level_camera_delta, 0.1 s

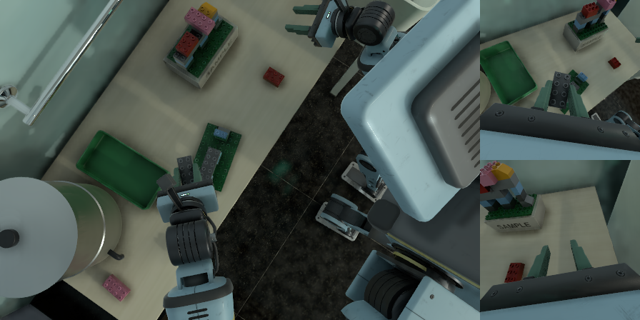R 127 933 439, -74 58 33, 40 0 92, 41. L -124 837 51, -15 76 63, 97 0 22, 31. Base. Camera 1014, -1 100 9, 100 1 0

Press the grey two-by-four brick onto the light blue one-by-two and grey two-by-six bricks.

R500500500 L517518523500519500470
